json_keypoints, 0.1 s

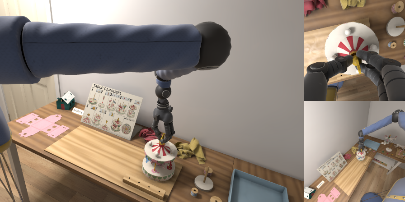R 770 -319 985, 2 -11 -99, -1 -99 11, 4, tips 0 -13 174, 15 13 177, -15 13 176. Base. Camera 17 -803 1645, 71 54 -45, 65 -76 10
{"arm": {"points": [767.3, -305.8, 1104.4, 769.7, -307.5, 983.9, 769.5, -330.8, 986.5], "thumb": [0.0, -12.7, 174.5], "index": [15.2, 13.3, 176.5], "middle": [-15.2, 13.4, 176.1]}, "base": [0.0, 0.0, 0.000]}

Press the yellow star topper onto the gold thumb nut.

{"arm": {"points": [766.3, -307.5, 1087.8, 768.7, -309.6, 967.4, 768.6, -329.5, 969.4], "thumb": [0.0, 19.6, 155.1], "index": [15.2, -13.5, 163.1], "middle": [-15.2, -14.1, 163.7]}}
